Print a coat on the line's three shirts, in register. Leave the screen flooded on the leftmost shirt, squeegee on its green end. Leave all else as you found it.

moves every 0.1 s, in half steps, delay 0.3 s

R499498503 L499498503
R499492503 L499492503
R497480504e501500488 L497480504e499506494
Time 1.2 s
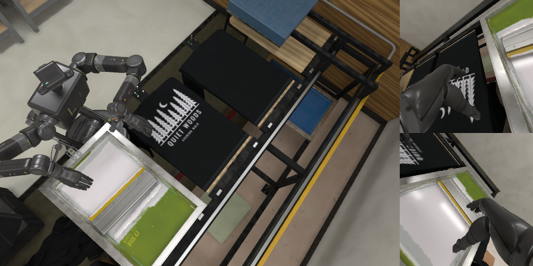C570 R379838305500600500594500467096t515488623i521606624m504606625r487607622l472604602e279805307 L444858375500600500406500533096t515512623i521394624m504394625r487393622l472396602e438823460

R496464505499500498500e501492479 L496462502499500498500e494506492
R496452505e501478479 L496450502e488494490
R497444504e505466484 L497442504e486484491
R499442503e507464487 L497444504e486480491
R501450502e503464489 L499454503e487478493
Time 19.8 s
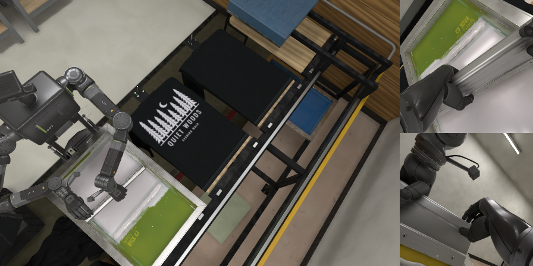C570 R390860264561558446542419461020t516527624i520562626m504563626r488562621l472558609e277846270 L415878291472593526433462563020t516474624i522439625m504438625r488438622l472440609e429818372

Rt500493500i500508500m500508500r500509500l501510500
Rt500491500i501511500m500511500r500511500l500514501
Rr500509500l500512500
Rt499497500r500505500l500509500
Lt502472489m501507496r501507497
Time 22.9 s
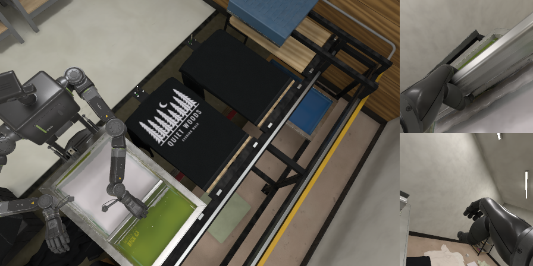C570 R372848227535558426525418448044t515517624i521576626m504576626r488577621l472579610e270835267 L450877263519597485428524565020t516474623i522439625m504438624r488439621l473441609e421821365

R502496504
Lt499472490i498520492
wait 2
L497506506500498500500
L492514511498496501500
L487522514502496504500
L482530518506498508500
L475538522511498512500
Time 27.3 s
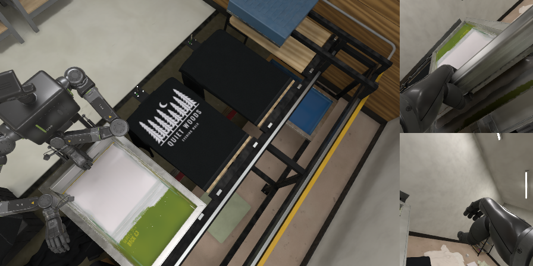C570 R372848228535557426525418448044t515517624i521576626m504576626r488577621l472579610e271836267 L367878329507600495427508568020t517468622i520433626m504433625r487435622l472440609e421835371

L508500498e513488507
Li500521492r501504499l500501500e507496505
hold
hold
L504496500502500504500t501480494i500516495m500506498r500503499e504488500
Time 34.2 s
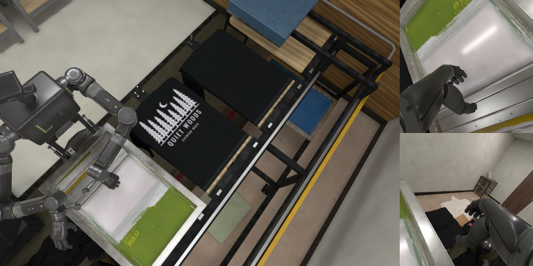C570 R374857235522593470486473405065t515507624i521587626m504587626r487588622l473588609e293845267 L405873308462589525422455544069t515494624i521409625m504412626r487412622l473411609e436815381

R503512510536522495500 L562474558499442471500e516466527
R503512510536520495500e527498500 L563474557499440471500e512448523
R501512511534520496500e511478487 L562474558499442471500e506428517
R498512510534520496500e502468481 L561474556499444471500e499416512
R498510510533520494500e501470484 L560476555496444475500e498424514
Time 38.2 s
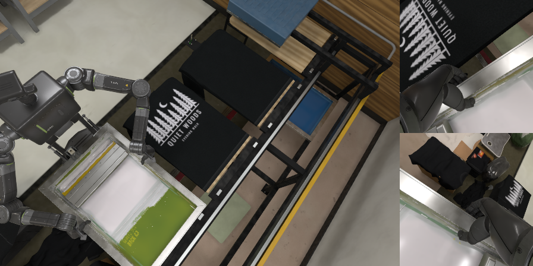C570 R379888247534588533447547429041t515519624i521577626m504574626r487578622l472590609e300844266 L453888339475588460442453433041t515481625i521422626m504428626r487423621l473410609e449813417

Rt500503500 Lt500495500
Rt500503500 Lt500496500
Rt500503500i500500499 Lt500496499i500504499m500503499r500501500
Rt500503500 Lt502483494i500512498m501506498r500503499l500501500
Rt501510497i500492499m500497499r500498500 Lt503471489i500518497m501510497r500504499
Rt502523492i500485498m500493498r500497499l500499500 Lt503469487i500518496m501510497r500505499l500502501
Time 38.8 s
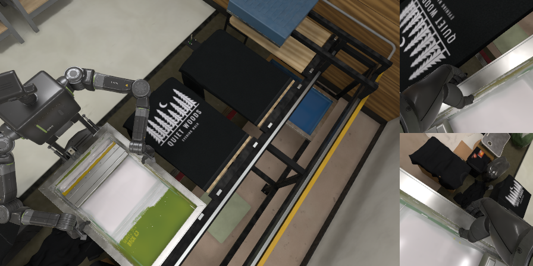C570 R379888247534588533448547429037t515526624i521579626m504575625r487578622l472590609e300844266 L453888339475588459442453433034t515473625i521422626m504427626r487422622l473410609e449813417

Rt503532486i500480496m500490497r500495499l500498501 Li499518496m500510497l500503501
Rt503530487r500495499 Lt503471488i499519496r500504500l500502501
Rt503529488i499481496m500492498l500498501 Lr501504500
Rr500495500l500499500 Lm500507498r501504500l500499500
hold
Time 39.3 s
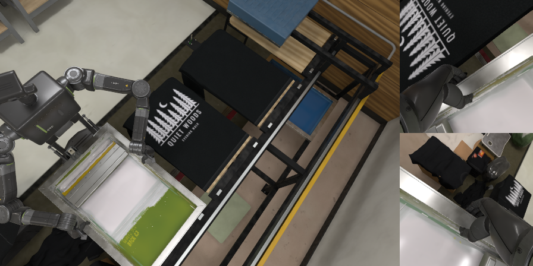C570 R380888248534588533448547429028t516531623i521576625m504572624r487576621l472589609e300844266 L453888339475588459442453433025t516469623i521425625m504431624r487425621l473413610e449813417

R496486497r501495499l500501500 L503484505r500505499l500499500
R496476497 L505476504502500499500
R497464495501502502500 L505464504503500501500
R495450496502502504500 L505452504
R496438497499500503500 L504438507
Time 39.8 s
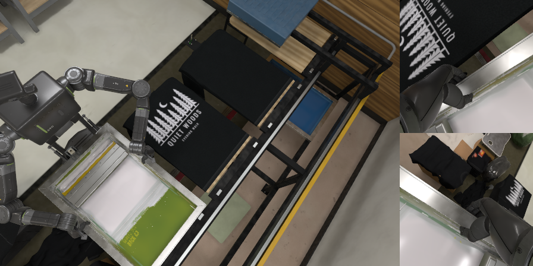C570 R380888248534588534448547429027t516531623i521576625m504570624r488575621l473587610e300844266 L453888339474588460442453433025t516468623i521425625m504432625r488427622l472412610e449813417

R496428497e507462483 L504428507e502462504
R495422496t503529488i500481496m500494499e501446477 L506424508
R493424495496502497500e496440475 L506428508
R492444493i500481496r500498500e496458484 L506448508
L508470507500500496500i500516496m500503499r500503500
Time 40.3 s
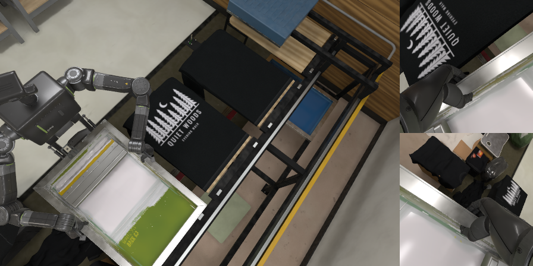C570 R380878248533588535447548430022t516534622i520574625m504567623r488571620l472588610e302841264 L452877338473588460443452433021t516467623i521427625m504435624r488430621l472412610e449808418

R495484494
Rr500498500
R495484494496500500500 L509484509
R492480497 L506482511t502473488i500517496r500502500
R488476499495500498500e490482494 L503478514499498494500
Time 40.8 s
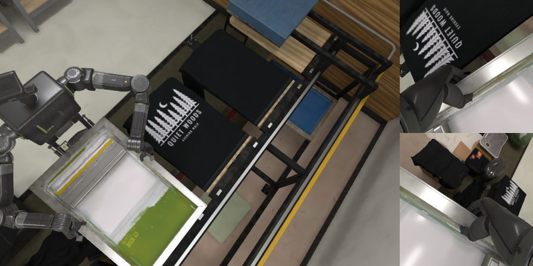C570 R380871248534587535447548430021t516534623i520574625m504566624r488568620l472588610e301833261 L452871338473588460443452433021t516467623i520426625m504435624r488433621l472412610e449804418

R487470500494500497500e482474491 L501472515496498493500
R487466500490500494500e482474491 L498468514495500491500
R487466497490500494500 L502468512494500489500
R491470496490502494500 L503470510494500489500
R493474495492502493500 L506474508495498491500
R493478495493500495500t502528487i500480495r500498500 L508478507498500492500
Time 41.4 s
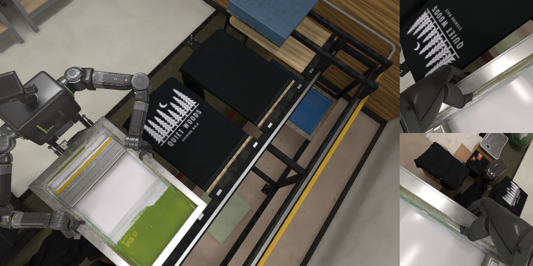C570 R379869249536587533449548429021t516534623i520574625m504566624r488568621l472588610e298830260 L451869339476587458442452434021t516467623i520426625m504435624r488433621l472412610e450803421

R493480495 L508482507499500494500
hold
hold
hold
B499502500
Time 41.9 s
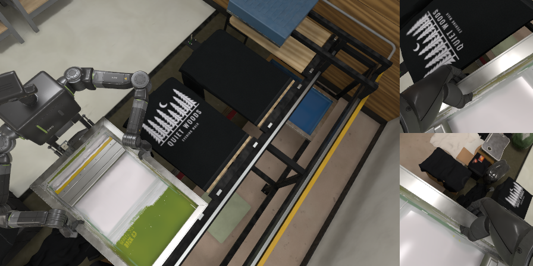C570 R379867249539587530451548427021t516534623i520574625m504566624r488568621l472588610e295829260 L451866339479587455440453436021t516467623i521427625m504435624r488433621l472412610e450802422

B498509500
B496518500
B494529500
Rt501528488m501498499r500497500 B491538500
B489547500
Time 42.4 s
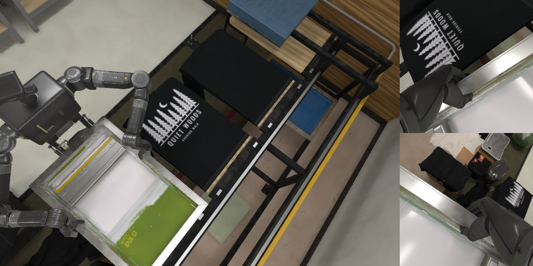C570 R379867250540587531451548428021t516534623i520574625m504566624r488568621l472588610e296829261 L451866340479587455440453436021t516467623i520427625m504435624r488433621l472412610e450802424

B488554500
B486560500
B485565500
Lm500502500r500503499 B484568500
Rr500496499 B484569500
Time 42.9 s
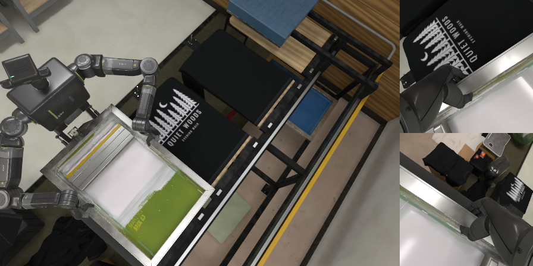C570 R391866275539587530451548427021t516534623i520574625m504566624r488567621l472588610e308829286 L463867365479587455440452436021t516467623i520427625m504435624r488433621l472412610e462802449

B484570500
B485569499
B485566499
B486562500
L504484507 B487556500
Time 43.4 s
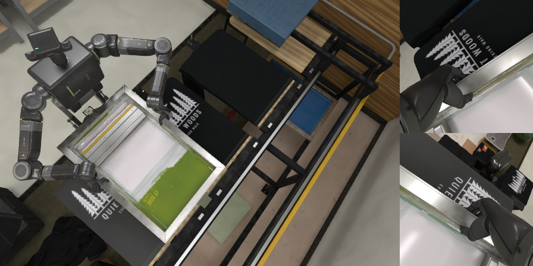C570 R407866308539587530451548427021t516534623i520574625m504566623r488567621l472588610e324829319 L479867398479587455440452436021t516467623i520427625m504435624r488434621l472412610e478802481

B489549500
B490542500
B493532500
B495522500
B497512500
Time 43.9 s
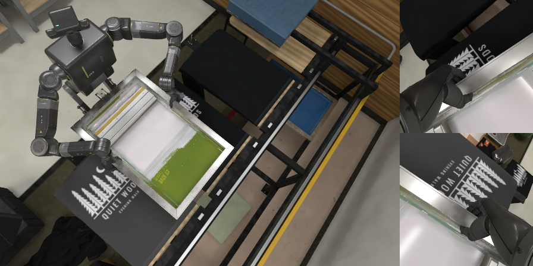C570 R419866333539587530451548427021t516534623i520574625m504566623r488567621l472588610e334829341 L491867423479587455440452436021t516467623i520427625m504435624r488434621l472412610e489802503

hold
hold
hold
hold
hold
